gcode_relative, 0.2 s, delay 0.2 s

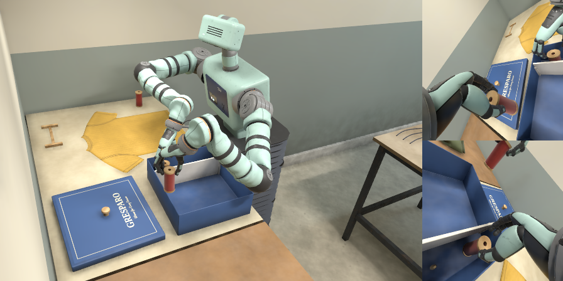R 428 188 107, -1 -2 -100, 87 50 -2, 44, tips 12 11 105, 18 67 106, 3 67 105. L 498 389 217, 0 0 -100, -81 58 0, 28, tips 13 -19 105, 18 -59 105, 4 -61 105. Base. Camera 846 1207 923, -43 -72 -55, -88 46 8

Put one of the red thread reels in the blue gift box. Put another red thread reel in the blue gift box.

T1 G91 G1 X-0.9 Y0.3 Z9.9 A0.0 B0.0 C0.0 S43.7
T2 G91 G1 X0.0 Y0.0 Z0.0 A0.0 B0.0 C0.0 S12.6
